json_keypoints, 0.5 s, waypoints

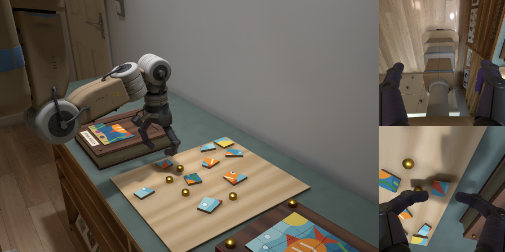R 41 -518 58, 1 0 -100, 95 31 1, 40, tips 0 -28 130, 0 28 131. L 282 -31 330, 0 0 -100, 0 -100 0, 126, tips 0 75 146, 0 -74 147. Base. Camera -726 -132 551, 76 -48 -44, -55 -84 -3
{"right": {"points": [40.4, -518.4, 177.8, 12.9, -527.6, 57.6, 69.9, -508.7, 58.1], "thumb": [0.0, -28.5, 129.9], "index": [0.0, 28.2, 131.0]}, "left": {"points": [282.3, -30.6, 449.7, 282.0, -103.6, 329.6, 282.1, 42.5, 329.8], "thumb": [0.0, 74.6, 146.0], "index": [0.0, -74.0, 146.6]}, "base": [0.0, 0.0, 0.000]}

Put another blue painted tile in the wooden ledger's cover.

{"right": {"points": [-64.1, -552.7, 145.7, -93.2, -546.6, 25.6, -34.5, -558.9, 25.7], "thumb": [0.0, -28.8, 130.0], "index": [0.0, 28.5, 131.1]}, "left": {"points": [282.4, -30.7, 449.7, 282.1, -103.6, 329.6, 282.1, 42.5, 329.8]}}
